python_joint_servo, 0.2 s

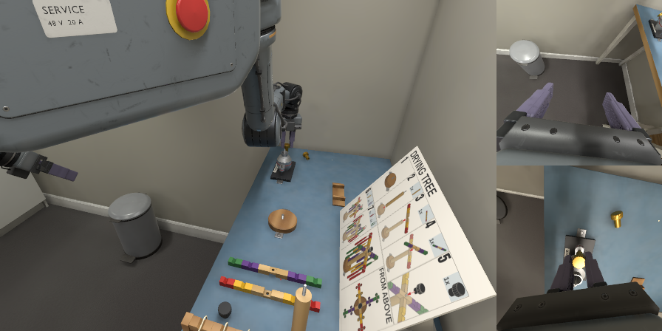R joints 5 11 53 81 41 -94 126, 252 -643 102, 0 1 -100, -64 -77 -1, 24. L joints 36 33 -48 84 -61 -11 -138, 508 84 180, 13 -62 -77, -94 -33 11, 94. Torso joints 681. Camera -340 95 587, 64 -56 -53, -67 -74 -3
right.servo_j([0.093, 0.198, 0.922, 1.413, 0.709, -1.649, 2.192])
right.gripper.move(0.024)
left.servo_j([0.627, 0.584, -0.845, 1.468, -1.072, -0.195, -2.411])
left.gripper.move(0.094)
torso.move(0.681)

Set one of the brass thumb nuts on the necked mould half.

right.servo_j([0.100, 0.196, 0.930, 1.400, 0.705, -1.637, 2.188])
right.gripper.move(0.000)
